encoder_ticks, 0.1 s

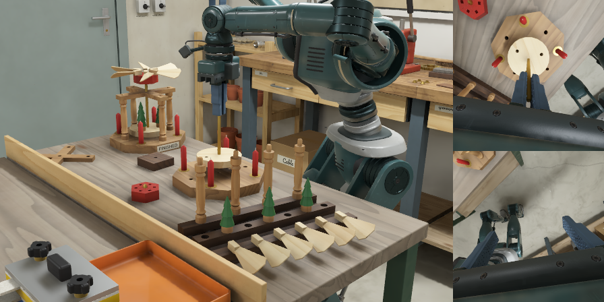R joints 160 66 -119 110 -52 115 -134, 304 -325 360, 0 0 -100, 0 -100 0, 110. L joints 120 48 -112 103 -71 87 2, 452 226 184, 0 0 -100, -75 -66 0, 8. Torso joints 363. Base. Camera 787 1428 500, -27 -91 -32, -96 28 1
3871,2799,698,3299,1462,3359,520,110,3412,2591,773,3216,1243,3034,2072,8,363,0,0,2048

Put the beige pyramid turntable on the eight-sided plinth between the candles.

3871,2799,698,3299,1462,3359,520,110,3408,2591,772,3218,1239,3030,2072,0,363,0,0,2048
